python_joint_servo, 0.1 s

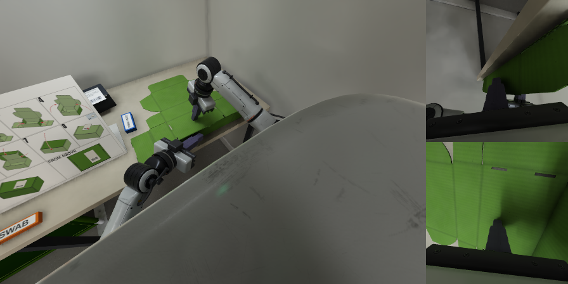R joints 31 24 -16 94 37 -99 111, 546 -247 819, 27 16 -95, -96 5 -26, 0. L joints 19 7 -52 104 -145 46 -16, 412 -189 860, 33 -84 -43, 93 37 0, 0. Torso joints 357. Base. Head -37 57. Camera 125 -41 1313, 44 -33 -84, -60 -80 0
right.servo_j([0.540, 0.427, -0.286, 1.635, 0.638, -1.722, 1.941])
right.gripper.move(0.000)
left.servo_j([0.327, 0.129, -0.906, 1.811, -2.525, 0.801, -0.273])
left.gripper.move(0.000)
torso.move(0.357)
base.move(0.000, 0.000, 0.000)
head.move(-0.639, 0.992)

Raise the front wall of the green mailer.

right.servo_j([0.532, 0.424, -0.290, 1.617, 0.640, -1.715, 1.936])
left.servo_j([0.423, 0.110, -0.888, 1.698, -2.425, 0.774, -0.325])
